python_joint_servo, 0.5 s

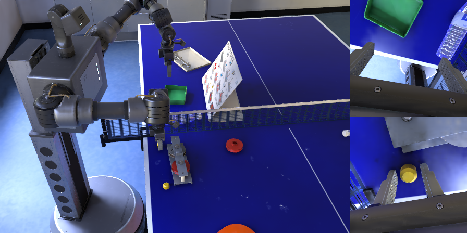R joints 89 -7 -115 98 -66 -5 -1, 404 26 16, 0 0 -100, 27 -96 0, 40. L joints 132 57 -125 129 -77 18 -6, 401 378 236, -1 0 -100, 27 -96 0, 110. Torso joints 694. Camera 641 -1153 1160, -10 77 -63, 99 12 -1
right.servo_j([1.547, -0.125, -1.999, 1.715, -1.148, -0.085, -0.019])
right.gripper.move(0.040)
left.servo_j([2.296, 0.986, -2.181, 2.256, -1.347, 0.309, -0.111])
left.gripper.move(0.110)
torso.move(0.694)

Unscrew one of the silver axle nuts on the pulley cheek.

right.servo_j([1.614, -0.117, -1.956, 1.765, -1.179, -0.032, 0.102])
right.gripper.move(0.028)
left.servo_j([2.297, 0.986, -2.180, 2.256, -1.348, 0.311, -0.111])
